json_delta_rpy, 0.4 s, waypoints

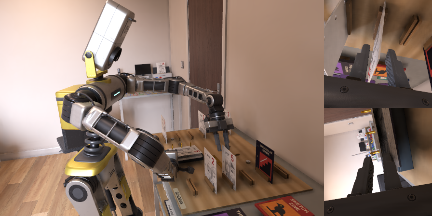R 342 82 71, 2 99 -14, 6 -14 -99, 16. L 559 16 149, 17 -39 -91, 93 36 2, 26. Base. Camera 470 -940 604, -17 95 -27, 99 16 -5

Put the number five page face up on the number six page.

{"right": {"position": {"x": 0.0, "y": 0.0, "z": 0.1}}, "left": {"position": {"x": 0.0, "y": -0.1, "z": 0.2}, "grip": 0.04}}
